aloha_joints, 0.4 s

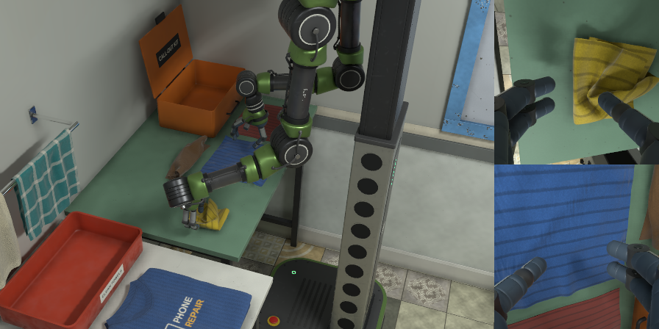R joints -20 -12 101 8 -109 21, 363 -118 87, 31 0 -95, 95 0 31, 60, tips 0 -39 146, 12 38 147, -12 38 146. L joints 35 -3 81 46 -109 58, 373 297 60, 3 -25 -97, 0 -97 25, 42, tips 0 30 146, 12 -29 147, -12 -29 147. Torso joints 799. Base. Camera -278 1647 1401, 27 -75 -60, -94 -34 1
[0.612, -0.045, 1.414, 0.801, -1.898, 1.009, 0.34, 0.000, 0.030, 0.146, 0.012, -0.029, 0.147, -0.012, -0.029, 0.147, -0.351, -0.215, 1.764, 0.135, -1.911, 0.371, 0.47, 0.000, -0.039, 0.146, 0.012, 0.038, 0.147, -0.012, 0.038, 0.146, 0.799, 0.000, 0.000, 0.000]

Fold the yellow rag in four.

[0.592, -0.109, 1.594, 0.750, -1.891, 1.057, 0.35, 0.000, 0.032, 0.146, 0.012, -0.030, 0.147, -0.012, -0.030, 0.147, -0.351, -0.214, 1.763, 0.134, -1.911, 0.370, 0.48, 0.000, -0.038, 0.146, 0.012, 0.038, 0.147, -0.012, 0.038, 0.146, 0.799, 0.000, 0.000, 0.000]
